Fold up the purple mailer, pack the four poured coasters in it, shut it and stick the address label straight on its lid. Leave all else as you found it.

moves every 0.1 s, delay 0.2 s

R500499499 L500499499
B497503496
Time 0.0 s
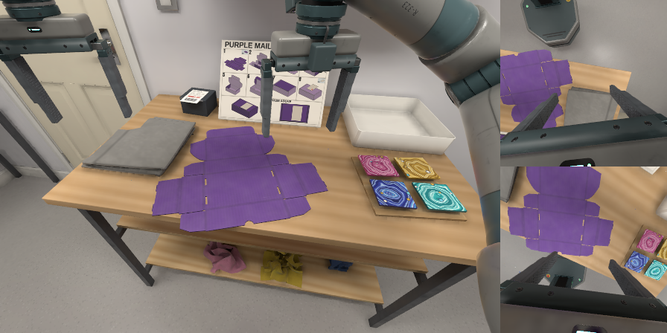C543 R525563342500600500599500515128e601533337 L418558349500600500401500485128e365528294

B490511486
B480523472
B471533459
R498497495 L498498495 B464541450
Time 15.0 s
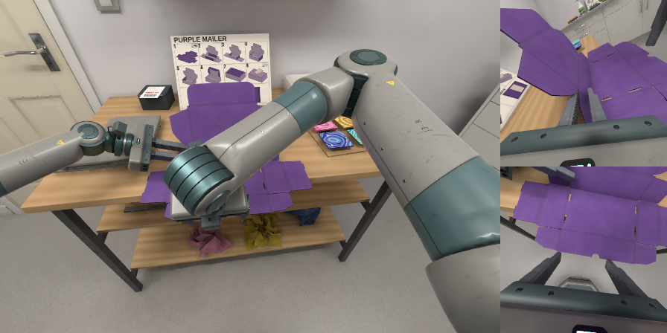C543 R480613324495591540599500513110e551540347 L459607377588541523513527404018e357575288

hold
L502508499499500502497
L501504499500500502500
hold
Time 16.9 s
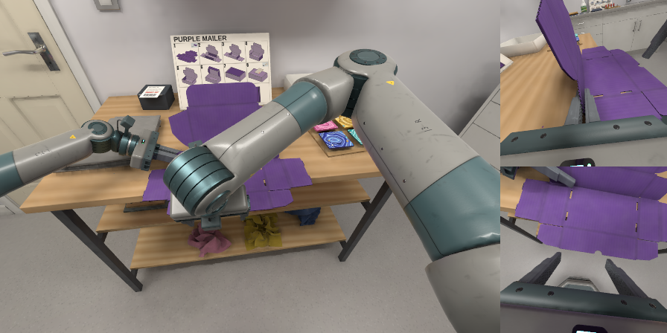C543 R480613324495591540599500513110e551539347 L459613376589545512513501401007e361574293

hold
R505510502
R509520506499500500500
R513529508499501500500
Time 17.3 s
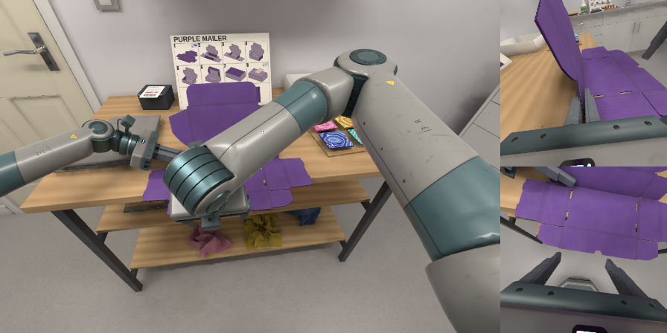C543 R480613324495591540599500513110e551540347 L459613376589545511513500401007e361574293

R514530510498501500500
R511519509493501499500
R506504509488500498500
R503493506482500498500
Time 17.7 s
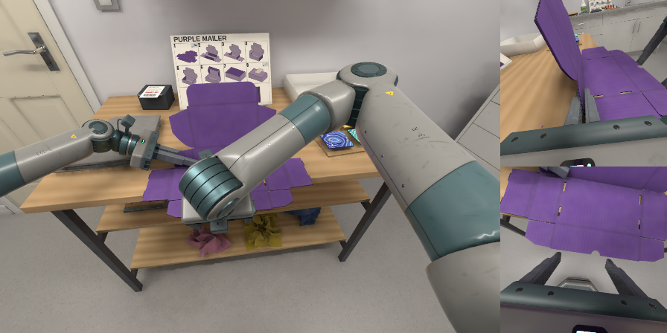C543 R484622327495592538599500513110e556546348 L459613376589545511513500401007e361574293

R501487503478500497500
R501483501476500497500
R500480502476500498500 L502503499
R499474508479501498500 L502503498500500501500
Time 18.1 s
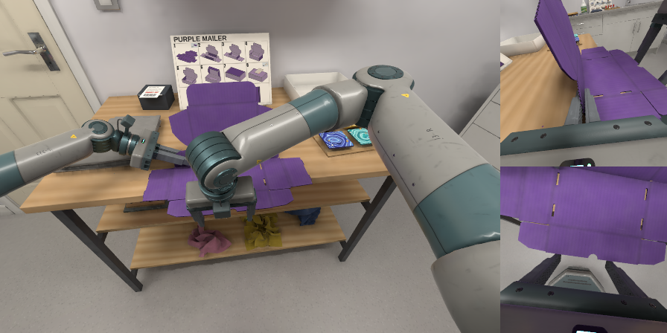C543 R485620328499598518599499513110e563546348 L459613377589545512513500401007e361574293

R498470514483501499500
R496469524491501500500
R495470532498501501500 L503503495499501501495
R494475540503502502500
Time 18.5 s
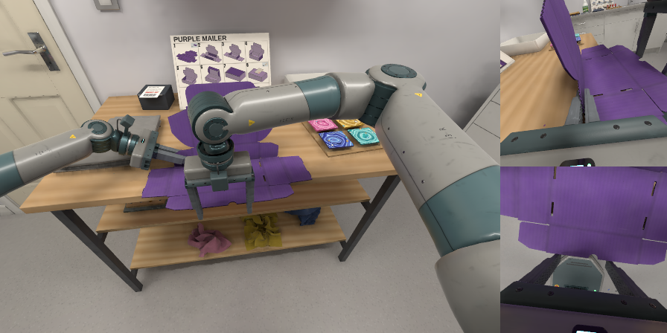C543 R485612330502600496599499514110e567545347 L458613378588545514515501401005e361574292

R494481544505503502500
R495492543e499494499
R496504541
R497513535
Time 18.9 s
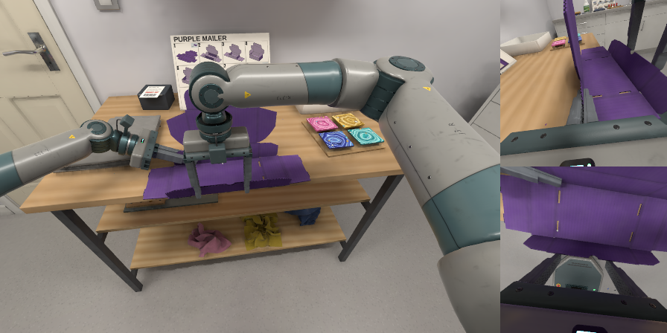C543 R483605342500600498599501514110e568542347 L458613377588545514515501401003e361573292

R498518528
R499519521
R500518514
R500513509
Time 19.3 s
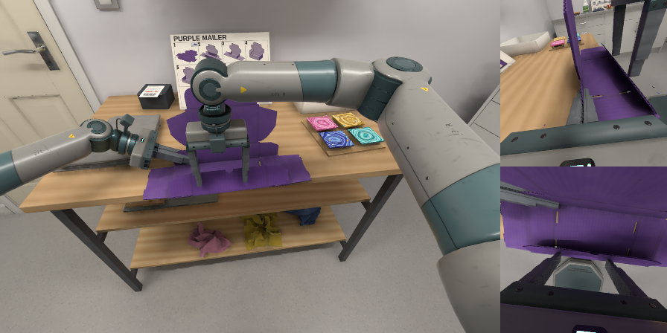C543 R482609351499600499599501513110e567544347 L458613377588545514515501401003e361573292

R501512507502501499500
hold
hold
R501511506
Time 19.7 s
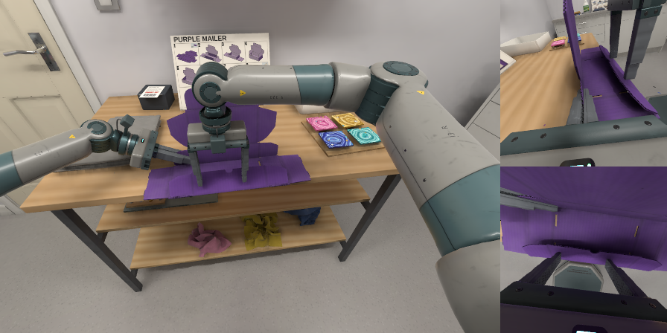C543 R481610352499600499599501514110e566545348 L458613378588545514515502401003e360573293

hold
hold
hold
hold
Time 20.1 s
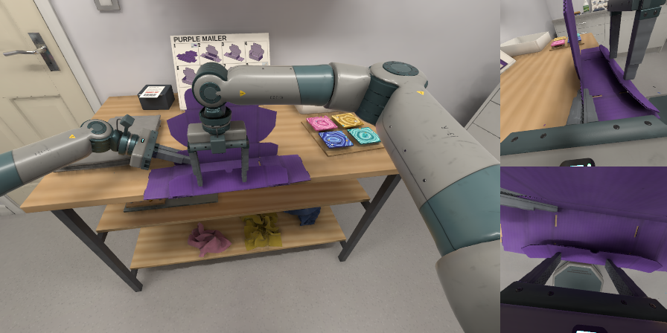C543 R481610352499600499599501514110e566545348 L458613378588545514515501401003e360573293

hold
hold
R501510505 L504501496498502501514
R501511505 L505498496
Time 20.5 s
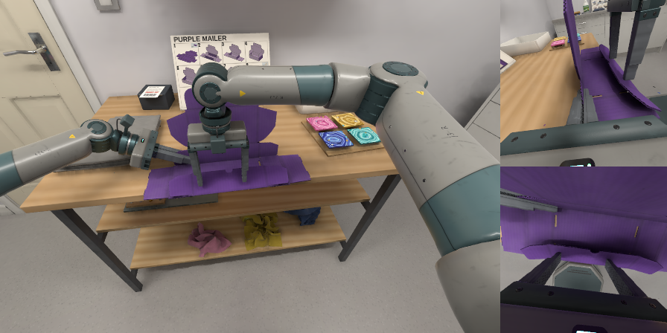C543 R481610352499600499599501514110e566545348 L458613378588545514515501401003e360573293

L508497497499502500500
R501512504 L513497498
L518497498500502500500
R501512503 L520498498
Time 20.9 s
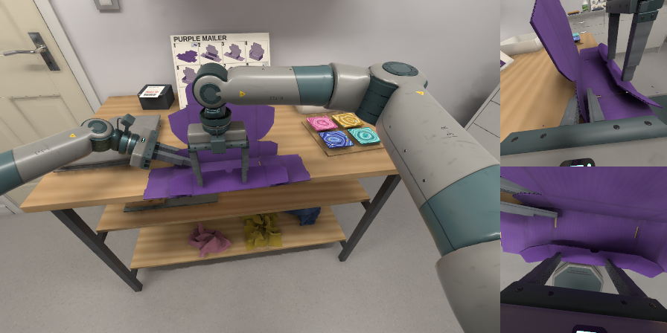C543 R481610353499600499599501514110e567545348 L459612377588545513514501401017e361573293

R501512503 L518502498
R501513503 L515505498
hold
L507505498
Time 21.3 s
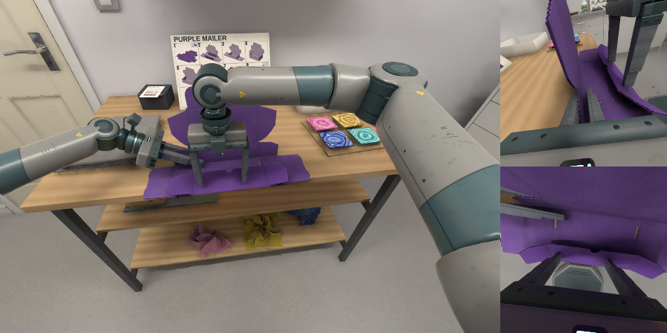C543 R481611353499600500599501513110e566545348 L464612377588546513514501401018e363573295

hold
hold
hold
L504503497
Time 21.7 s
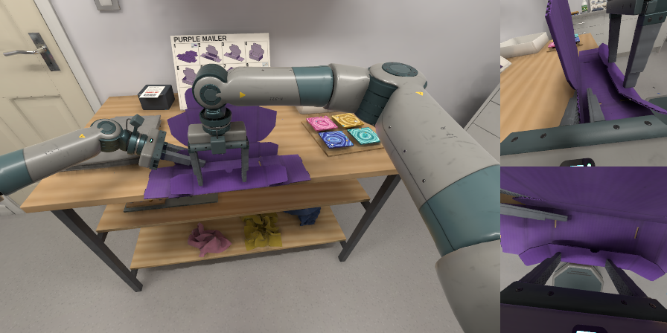C543 R481611354499600500599501513110e566545348 L464613378588545513514501401017e363574296

hold
hold
hold
hold
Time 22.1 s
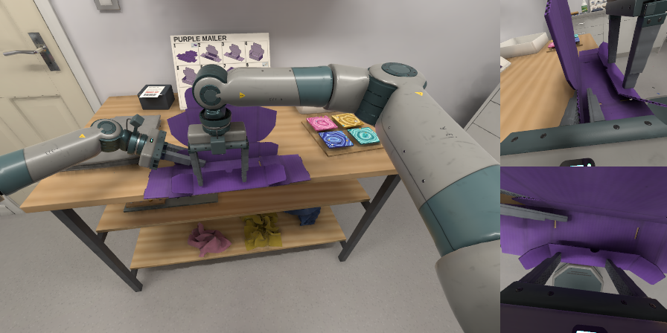C543 R481611354499600500599501513110e566545348 L464613377588545513514501401017e363574295

hold
hold
L504503497499501501483
hold
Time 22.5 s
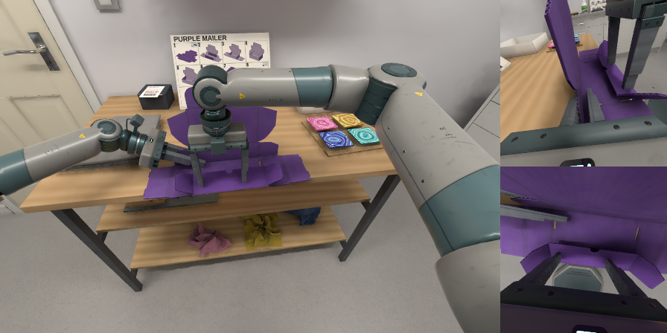C543 R481612354499600500599501513110e566545348 L464613377588545513514501401017e363574295

L504503497
hold
hold
hold
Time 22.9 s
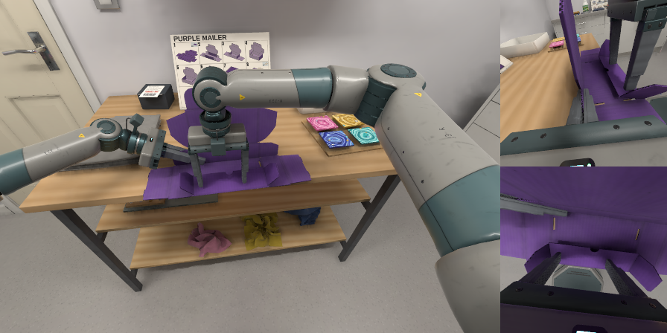C543 R481612353499600500599501513110e566546347 L464613378588545514515502401003e363573295

hold
hold
R502507501
hold
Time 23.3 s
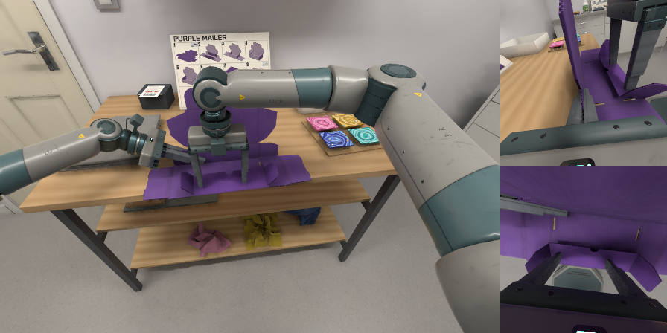C543 R481612353499600500599501513110e566546347 L464613378588545514515502401003e363573295

hold
hold
hold
hold
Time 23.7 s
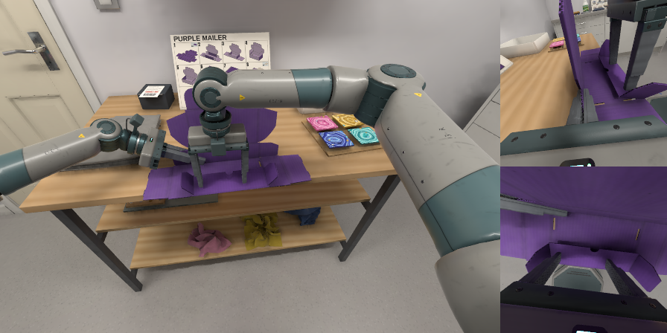C543 R481612353499600500599501513110e566546347 L464613378588545514515502401003e363573295

hold
hold
R503494494500500499460 L505503494498503500500
R505483486501500500460
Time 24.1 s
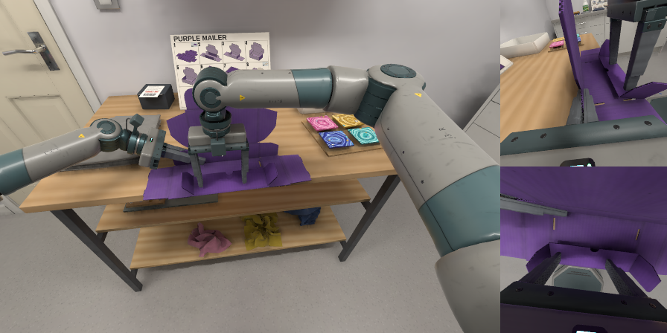C543 R481612353499600500599501513110e566546347 L464613378588545514515502401003e363573295

R512476477503500505460
R521473470505500512460
R532480469507500518460
R542487472507501523466
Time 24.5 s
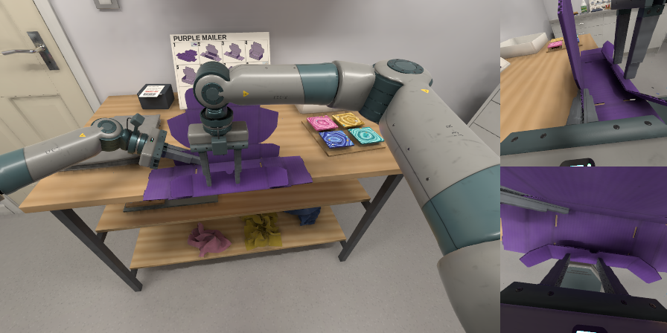C543 R484607348495600502599504513034e572543346 L465613377588545512513501401003e363573295

R551497480506502525500
R559503487504502526500
R563509491503502526500e619540441 Le503503502
R564511493502502526500e615539428
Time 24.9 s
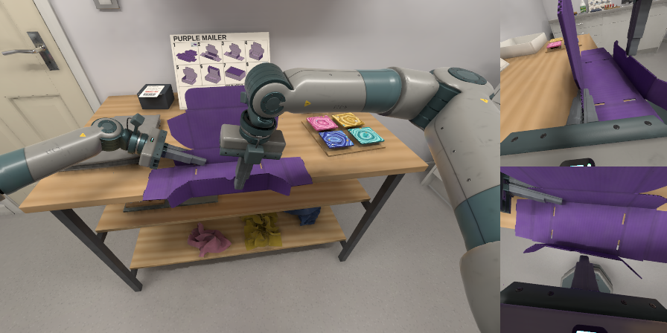C543 R497605341471595510595528513000e601549339 L465613377589545511512501401003e363573295

R559513495502502524500e602534422
R552514500501502521500
R542511512500501515500 L501503498
R532507525
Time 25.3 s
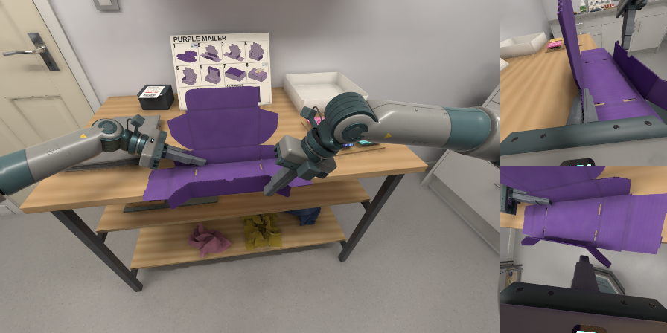C543 R515609340448584513585551512000e633561317 L465613377589545511512501401003e363574295

R519502536497498503500
R507500541495497500500
R493498540494496499500
R481498535493495499500
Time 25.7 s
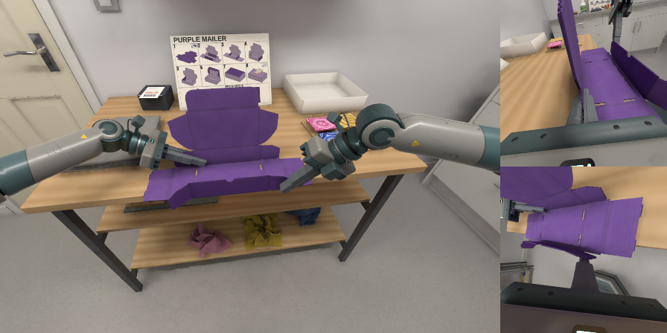C543 R523611349441580510581557512000e640563309 L465614377588545512513501401003e363574295

R470498527492494499500
R463499519491493498500e456499541
R459500506489493498500
R458502494489492498500
